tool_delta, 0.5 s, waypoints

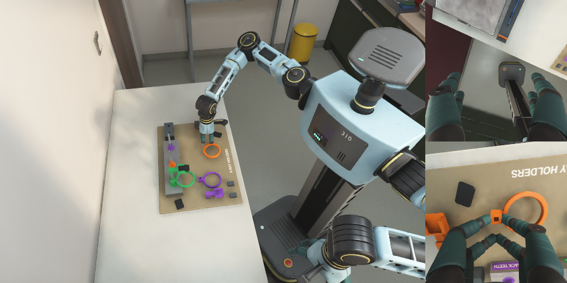R -23 1016 817, 0 100 0, 6 0 -100, 11, tips 19 -13 129, 19 14 130, -19 5 127, -19 -5 127. L 247 711 171, 0 100 0, -52 0 86, 112, tips 19 66 131, 19 -66 131, -19 -66 131, -19 66 131. Base. Camera 1066, 0 78 62, 100 0 0

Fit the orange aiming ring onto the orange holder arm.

R462538412500500453489t500519491i500472485m500481488r500520488 L500500500500500500500 B500500500
